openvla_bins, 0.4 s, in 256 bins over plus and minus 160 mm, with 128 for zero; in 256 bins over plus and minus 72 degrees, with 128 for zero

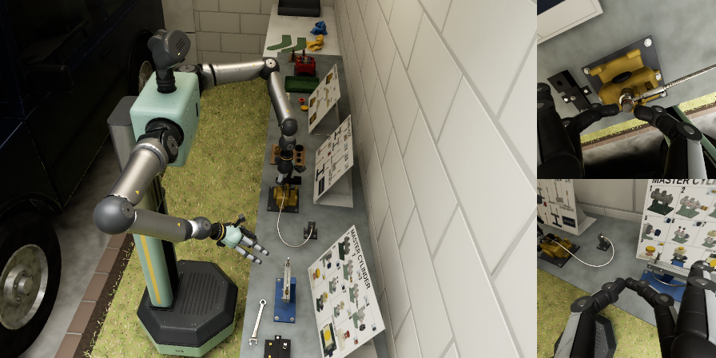R -54 220 1510, 73 24 63, 39 61 -69, 0, tips 0 -10 144, 23 93 137, 0 5 146, -23 91 138. L 79 18 1947, -2 76 65, -52 55 -65, 18, tips 0 19 129, 23 -101 131, 0 -17 131, -23 -101 131. Base. Camera 1398, 3 -76 -65

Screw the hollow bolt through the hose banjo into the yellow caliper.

128 128 128 128 128 128 0 128 128 128 128 128 128 128 128 128 128 128 128 127 127 130 130 66 75 37 128 128 128 128 128 128 128 128 128 128 128 128 128 128 128
